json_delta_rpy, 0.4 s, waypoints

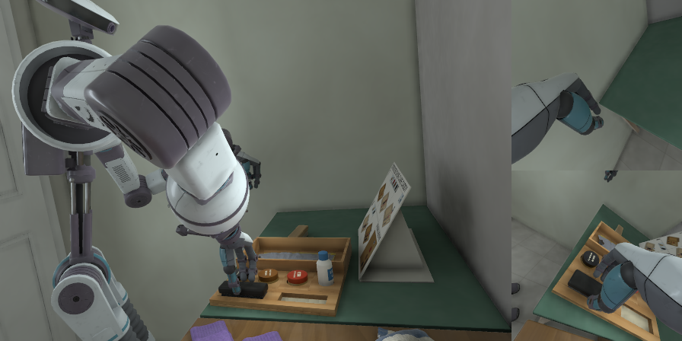R 314 -219 55, 1 0 -100, 68 74 0, 47, tips 21 25 153, 30 92 155, 6 92 155. L 610 392 181, 0 0 -100, -95 -31 0, 0, tips 22 -44 153, 25 -72 155, 8 -54 93. Base. Camera 72 -1059 475, 36 92 -15, 92 -38 -13

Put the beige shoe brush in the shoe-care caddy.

{"right": {"position": {"x": 35.6, "y": 30.0, "z": 39.3}, "rotation": {"roll": 0.1, "pitch": 0.0, "yaw": -12.6}, "grip": 0.40, "thumb": {"thumb_x": 0.0, "thumb_y": -0.5, "thumb_z": 0.0}, "index": {"index_x": 0.0, "index_y": 0.6, "index_z": 0.0}, "middle": {"middle_x": 0.3, "middle_y": 0.6, "middle_z": 0.0}}, "left": {"position": {"x": -0.6, "y": 0.0, "z": 0.1}, "thumb": {"thumb_x": 0.1, "thumb_y": 0.4, "thumb_z": 0.8}, "index": {"index_x": 0.0, "index_y": -0.2, "index_z": 0.1}, "middle": {"middle_x": 0.0, "middle_y": 0.0, "middle_z": 0.1}}, "base": {"forward": -0.1, "left": 0.0, "turn_left": 0.0}}
